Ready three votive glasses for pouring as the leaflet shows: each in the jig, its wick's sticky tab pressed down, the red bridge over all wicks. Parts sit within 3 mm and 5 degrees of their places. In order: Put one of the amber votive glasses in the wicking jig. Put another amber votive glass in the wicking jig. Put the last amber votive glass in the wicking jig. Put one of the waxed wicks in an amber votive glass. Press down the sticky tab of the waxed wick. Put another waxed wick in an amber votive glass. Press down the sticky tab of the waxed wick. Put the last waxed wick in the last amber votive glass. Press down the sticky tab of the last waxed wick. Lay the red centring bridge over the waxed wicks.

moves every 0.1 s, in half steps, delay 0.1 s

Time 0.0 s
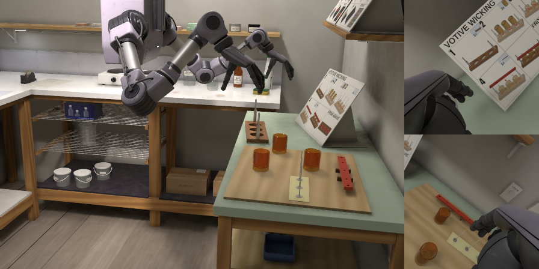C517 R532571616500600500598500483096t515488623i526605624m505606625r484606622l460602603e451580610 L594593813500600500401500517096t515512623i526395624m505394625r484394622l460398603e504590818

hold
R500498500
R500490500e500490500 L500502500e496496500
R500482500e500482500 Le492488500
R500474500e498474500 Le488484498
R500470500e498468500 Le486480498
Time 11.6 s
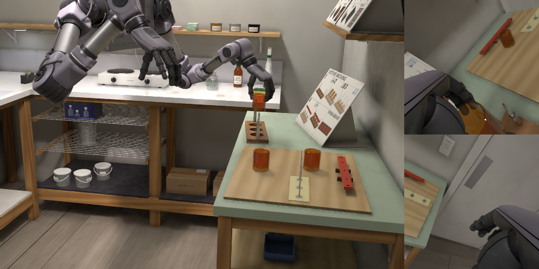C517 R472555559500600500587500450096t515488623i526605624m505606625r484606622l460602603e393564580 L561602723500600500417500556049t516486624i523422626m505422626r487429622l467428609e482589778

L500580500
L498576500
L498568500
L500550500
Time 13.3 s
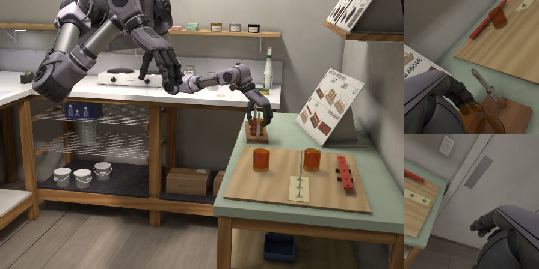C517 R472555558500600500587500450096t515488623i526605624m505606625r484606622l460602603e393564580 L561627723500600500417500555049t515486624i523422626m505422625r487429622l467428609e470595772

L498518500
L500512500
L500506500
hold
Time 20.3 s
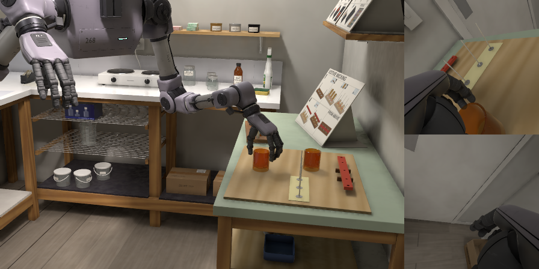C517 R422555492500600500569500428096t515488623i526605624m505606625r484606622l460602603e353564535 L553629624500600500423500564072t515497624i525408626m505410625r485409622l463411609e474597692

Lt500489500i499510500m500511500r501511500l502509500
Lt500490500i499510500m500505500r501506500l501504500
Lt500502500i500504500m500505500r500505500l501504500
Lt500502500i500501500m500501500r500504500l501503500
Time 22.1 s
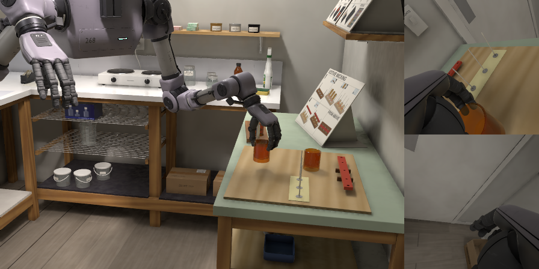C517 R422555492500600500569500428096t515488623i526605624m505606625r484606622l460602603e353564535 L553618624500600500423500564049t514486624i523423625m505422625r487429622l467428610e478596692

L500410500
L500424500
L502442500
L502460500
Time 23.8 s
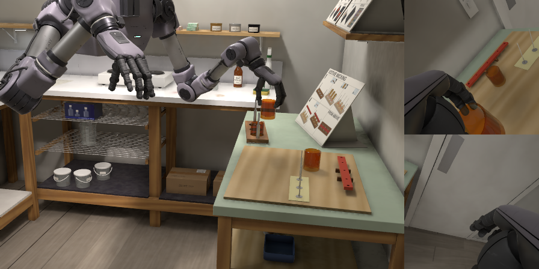C517 R463555521500600500583500444096t515488623i526605624m505606625r484606622l460602603e386564549 L564594677500600500412500547049t514486624i523423625m505422625r487429622l467428610e489592729

B480551565
B484542554
Lt503482498 B487533543
B491522528
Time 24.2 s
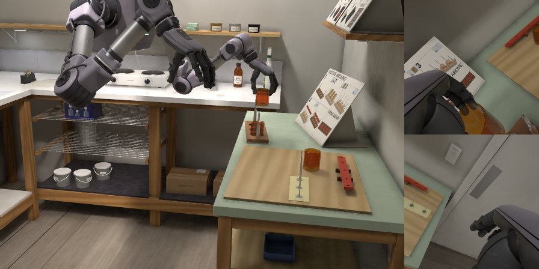C517 R496555557500600500592500461096t515488623i526605624m505606625r484606622l460602603e415564569 L564594729500600500404500529049t514486624i523423625m505422625r487429622l467428610e481592766

B496509512
hold
hold
L500500500
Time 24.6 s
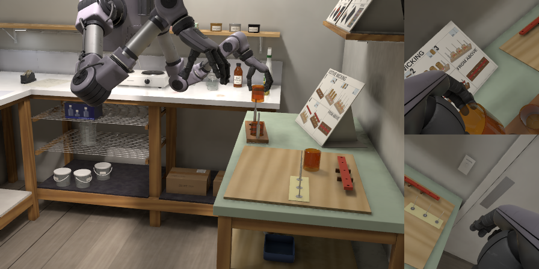C517 R502555567500600500594500466096t515488623i526605624m505606625r484606622l460602603e422564575 L562594743500600500403500524049t516486625i523423625m505422625r487429622l467428610e477592775

Lt501482497m500507499
hold
hold
L500512500
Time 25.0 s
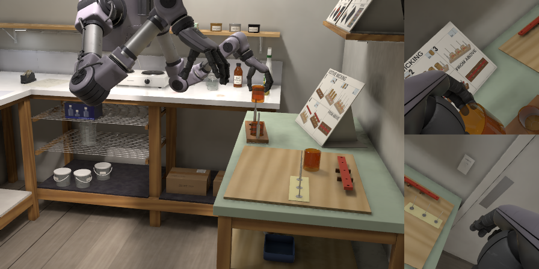C517 R502555566500600500594500466096t515488623i526605624m505606625r484606622l460602603e421564574 L562594742500600500403500524049t515486625i523422625m505422626r487429622l467428610e477592774

L500528500
L498546500500500502500
L498560500
L500574500
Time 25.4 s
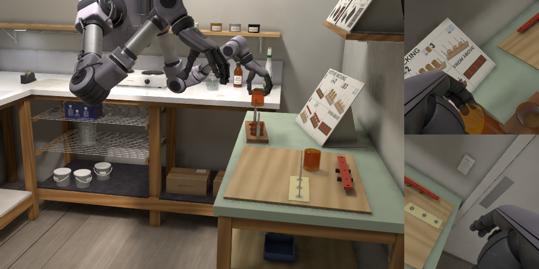C517 R502555566500600500594500466096t515488623i526605624m505606625r484606622l460602603e421564574 L562600742499600500403499524049t515486625i523422625m505422626r487429622l467428610e474593774

L500580500
L500576500
L500566500
L500548500
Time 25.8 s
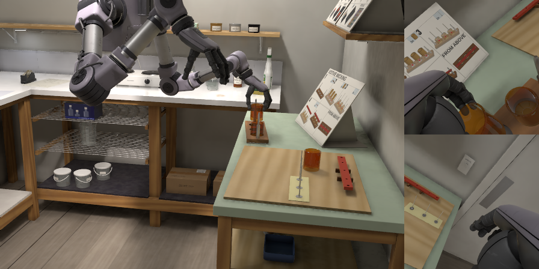C517 R502555566500600500594500466096t515488623i526605624m505606625r484606622l460602603e421564574 L562617743499600500403499524049t515486625i523422625m505422626r487429622l467428610e466596771

L498534502
L500514500
L500504500
hold
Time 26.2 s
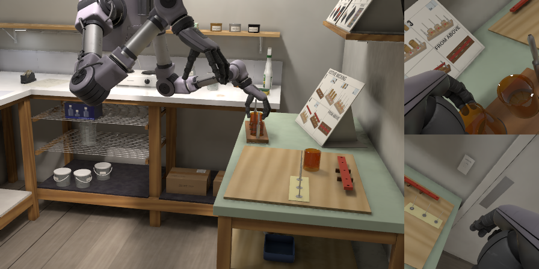C517 R502555566500600500594500466096t515488623i526605624m505606625r484606622l460602603e421564574 L562625743499600500403499524049t515486625i523422625m505422626r487429622l467428610e463597770

hold
hold
Lt500482497
L500498498
L502498496
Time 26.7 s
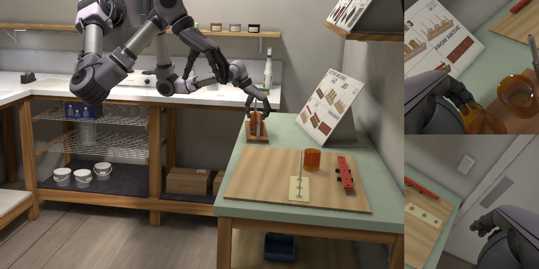C517 R502555566500600500594500466096t515488623i526605624m505606625r484606622l460602603e421564574 L562625743499600500403499524049t515486625i523422625m505422626r487429622l467428610e463597770

hold
hold
hold
L500502502
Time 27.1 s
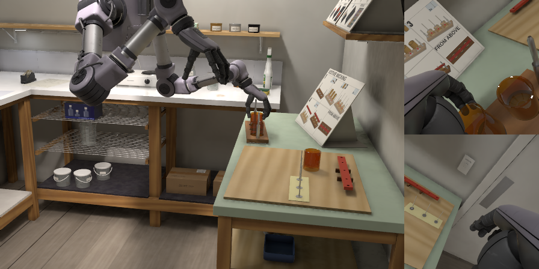C517 R502555566500600500594500466096t515488623i526605624m505606625r484606622l460602603e421564574 L562624742499600500403499524049t514486624i523422625m505422626r487429622l467428610e463597769

L500504502
L500504502
L500504502t503482497
L500508500
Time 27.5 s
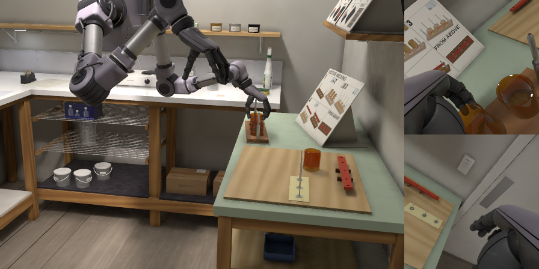C517 R502555566500600500594500466096t515488623i526605624m505606625r484606622l460602603e421564574 L562625742499600500403499524049t514486624i523422625m505422626r487429622l467428610e463597769

L500510500
L500512500
L500514500
L498516500
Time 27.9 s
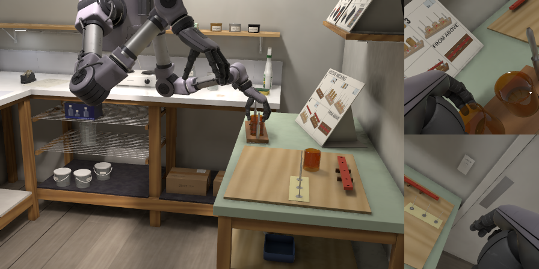C517 R502555566500600500594500466096t515488623i526605624m505606625r484606622l460602603e421564574 L562628743499600500403499524049t515486624i523422625m505422626r487429622l467428610e462597769

L500514500
hold
hold
hold
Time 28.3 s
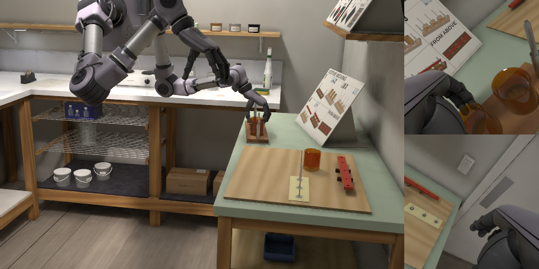C517 R502555566500600500594500466096t515488623i526605624m505606625r484606622l460602603e421564574 L562630742499600500403499524049t515486624i523422625m505422626r487429622l467428610e462597769

Lt501491499i500505499m500504499
Lt500501500i500501500m500501500
Li500499500m500499500r500499500l500499500
hold
L498502500t500499500i500499500m500498500r500498500l500498500
Lt500501500i500499500r500498500l500498500
Lt500505500i500495500m500494500r499494500l499495500
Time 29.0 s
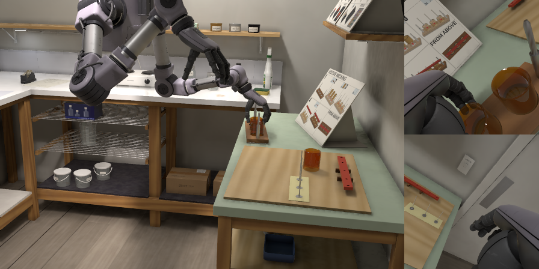C517 R502555566500600500594500466096t515488623i526605624m505606625r484606622l460602603e421564574 L562630742499600500403499524053t515488624i523420625m505420626r487427622l466427610e462597768

Lt500507500i501491500m500492500r499488500l498488500
Lt500509500i501489500m500490500r498483500l497487500
Lm500492500r499486500l498490499
hold
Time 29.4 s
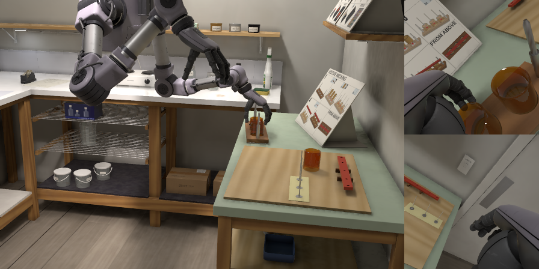C517 R502555566500600500594500466096t515488623i526605624m505606625r484606622l460602603e421564574 L562630742499600500403499524070t515496624i524410625m505411626r486413622l464413610e462597768

Ll499497499
L500492500
L500480500
L502464500
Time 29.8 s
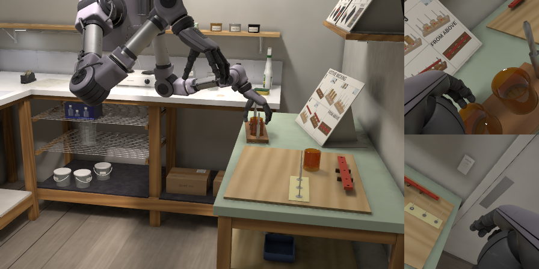C517 R502555566500600500594500466096t515488623i526605624m505606625r484606622l460602603e421564574 L562629742499600500403499524075t515498624i525409625m505408626r485408622l463410609e462597769

L502448500
L502434500500496500500
L500420500500490500500
L500422500500484500500
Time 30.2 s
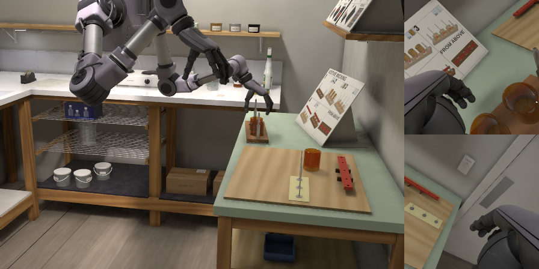C517 R502555566500600500594500466096t515488623i526605624m505606625r484606622l460602603e421564574 L562617743500600500402500522075t515498624i525408625m505408626r485408622l463409608e465596770

L500436500500480500500
L500458500500482500500
L500474498500486500500
L500486500
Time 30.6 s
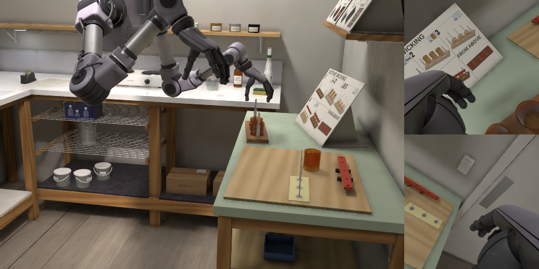C517 R502555566500600500594500466096t515488623i526605624m505606625r484606622l460602603e421564574 L562605742500600500400500509075t515498624i525408625m505408626r485408622l463409608e470596766

hold
hold
hold
hold
L500500500500498500500
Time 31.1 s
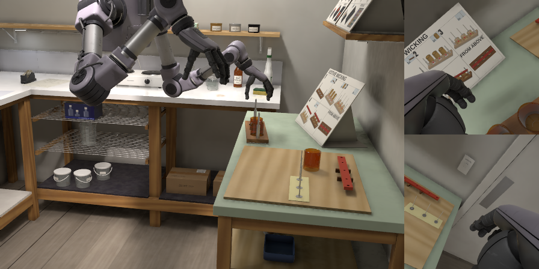C517 R502555566500600500594500466096t515488623i526605624m505606625r484606622l460602603e421564574 L562603742500600500400500507075t515498624i525408625m505408626r485408622l463409608e471596765

B503498496
B511494486
B523489472
B535483459
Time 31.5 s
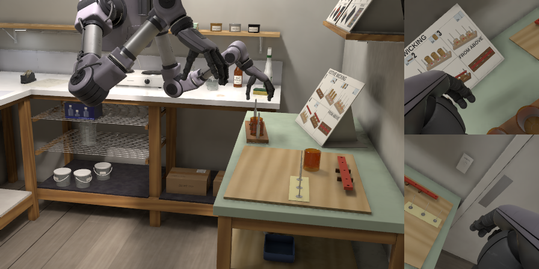C517 R501555564500600500593500464096t515488623i526605624m505606625r484606622l460602603e420564573 L564604739500600500400500508075t515498624i525408625m505408626r485408622l463409608e473597762

B544478448
B550474440
B553472435
B554471434
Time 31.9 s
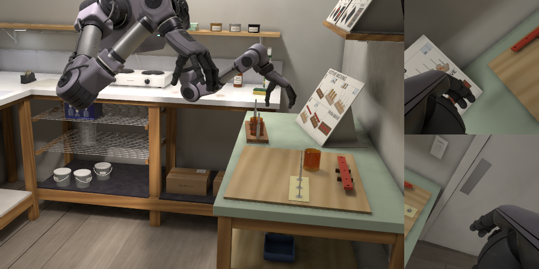C517 R494555538500600500587500450096t515488623i526605624m505606625r484606622l460602603e414564559 L582603702500600500403500523075t515498624i525408625m505408626r485408622l463409608e495597739

B553472435
B549475440
B541479449
B531484462
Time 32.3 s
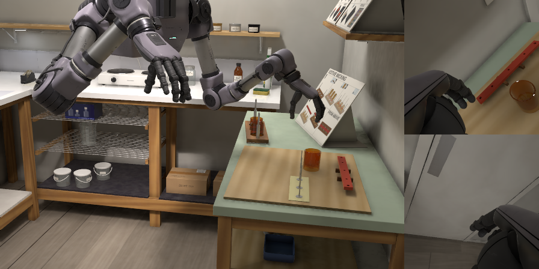C517 R478555507500600500576500434096t515488623i526605624m505606625r484606622l460602603e404564544 L596603650500600500409500541075t515498624i525408625m505408626r485408622l463409608e518597704

B521490475
B509496489
hold
hold
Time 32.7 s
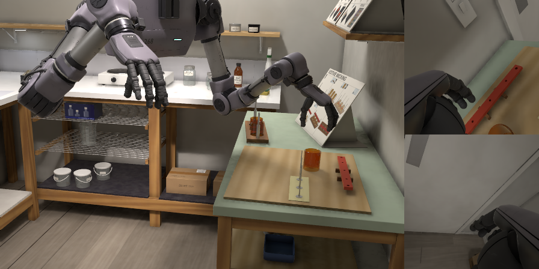C517 R469554495500600500570500428096t515488623i526605624m505606625r484606622l460602603e399564538 L599603628500600500413500549075t515498624i525408625m505408626r485408622l463409608e526597687

hold
hold
hold
L498512500
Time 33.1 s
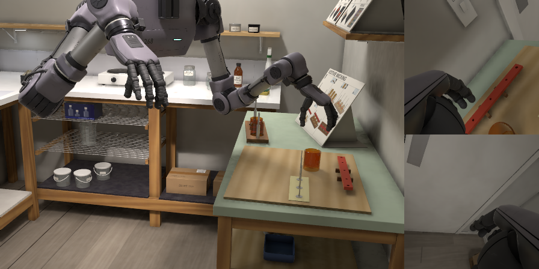C517 R469555496500600500570500428096t515488623i526605624m505606625r484606622l460602603e399564538 L598603629500600500413500548075t515498624i525408625m505408626r485408622l463409608e525597688

L498526498
L496542496500502500500
L496552494
L496562496500502500500
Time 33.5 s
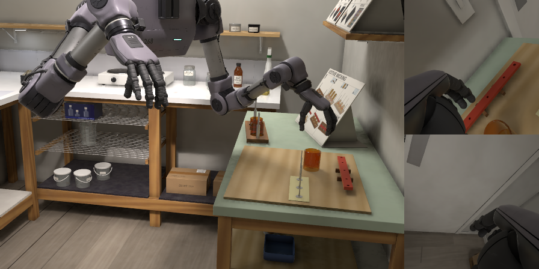C517 R469555496500600500570500428096t515488623i526605624m505606625r484606622l460602603e399564538 L598608629500600500413500549075t515498624i525408625m505408626r485408622l463409608e523597689

L496564496
L498560498
L498556498
L500542500
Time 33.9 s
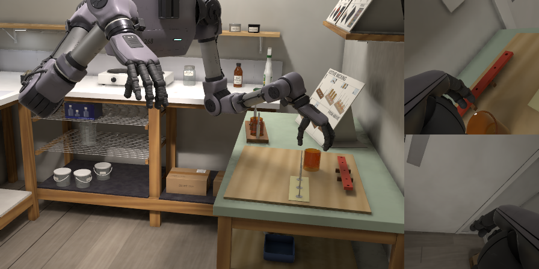C517 R469555496500600500570500428096t515488623i526605624m505606625r484606622l460602603e399564538 L597622628500600500413500550075t515498624i525408625m505408626r485408622l463409608e517599689

L500528500
L500514500
hold
hold
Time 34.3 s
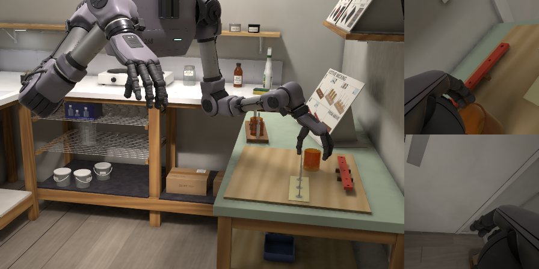C517 R469555496500600500570500428096t515488623i526605624m505606625r484606622l460602603e399564538 L597629628500600500413500550075t515498624i525408625m505408626r485408622l463409608e514599690

Lt500498500i500502500m500501500r500501500l500502501
Lt500495500i499506500m500505500r500504500l501505501
Lt500491500i499509500m500508500r501508500l502508501
Lt500489500i499510500m500510500r501510500l502509500
Lt500489500i499511500m500511500r501511500l502509500
Lt500490500i500505500m500507500r501510500l501504500
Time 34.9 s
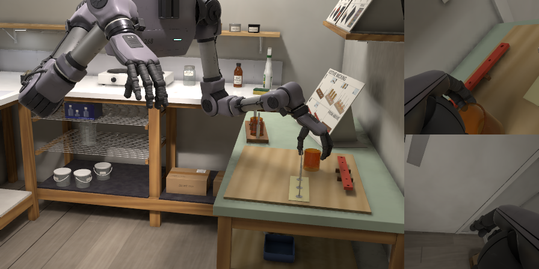C517 R469555496500600500570500428096t515488623i526605624m505606625r484606622l460602603e399564538 L597629628500600500413500550059t515490624i524417625m505415626r486415622l464417610e514599690

Lt500502500i500501500m500506499r500505500l501505500
Lt500498500i500502500m500501499r500505500l501504500
Lt501491499i500506499m500503499
Lt501482498i499509499m500503499
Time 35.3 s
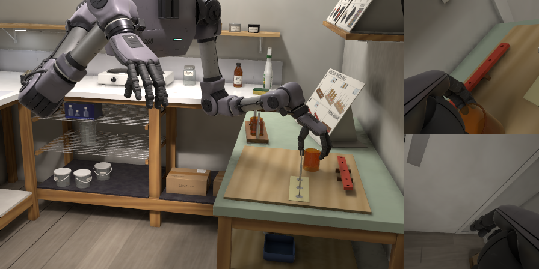C517 R469555496500600500570500428096t515488623i526605624m505606625r484606622l460602603e399564538 L597629628500600500413500550052t515488625i523421625m505421626r487424622l466424609e514599690

Lt501482497m500504499
Lt501482497i499510499m500507499r500501500l500502500
Li499511499r500502500
hold
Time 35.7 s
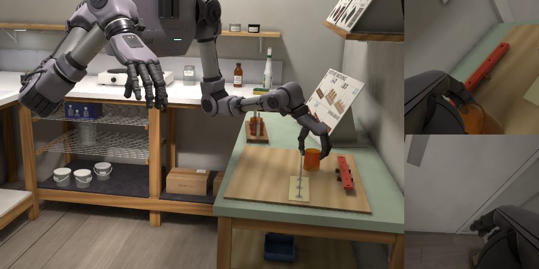C517 R469555496500600500570500428096t515488623i526605624m505606625r484606622l460602603e399564538 L597629628500600500413500550049t514485624i523421625m505420625r487427622l466427609e514599690

Ll500501500
hold
hold
L500500502
L500500504
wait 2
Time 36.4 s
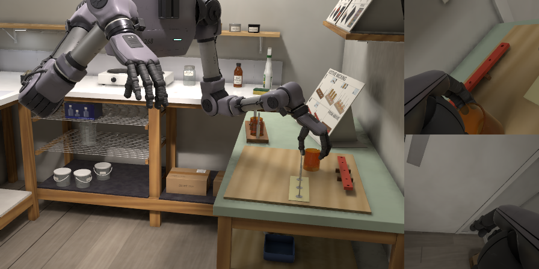C517 R469555496500600500570500428096t515488623i526605624m505606625r484606622l460602603e399564538 L597629628500600500413500550049t514485624i523422626m505421626r487429622l467428609e514599690

hold
L500486500
L500468500
L502446500
L502428500
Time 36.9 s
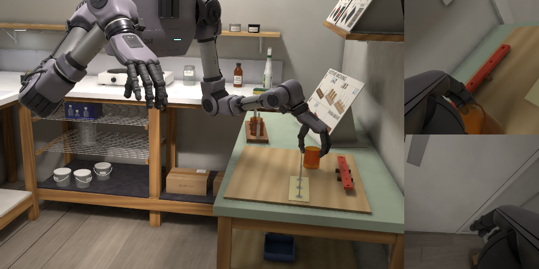C517 R469555496500600500570500428096t515488623i526605624m505606625r484606622l460602603e399564538 L597626628500600500413500550049t514485624i523422626m505421626r487429622l467428609e515599690

L500412500
L500406498
L500408498
L502422500t503483497i499511498
